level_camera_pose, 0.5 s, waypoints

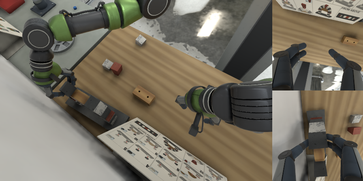R -342 532 268, 1 100 2, 51 -2 86, 38, tips 0 -27 144, 12 28 146, -12 28 146. L 124 508 147, 7 99 9, -86 1 50, 60, tips 0 39 145, 12 -38 146, -12 -38 147. Base. Camera 739, -12 91 41, 99 13 0
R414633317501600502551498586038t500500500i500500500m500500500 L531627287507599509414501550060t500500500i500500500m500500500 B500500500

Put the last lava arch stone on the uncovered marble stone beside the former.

R415633317501600502551497586048t500495500i500506500m500506500
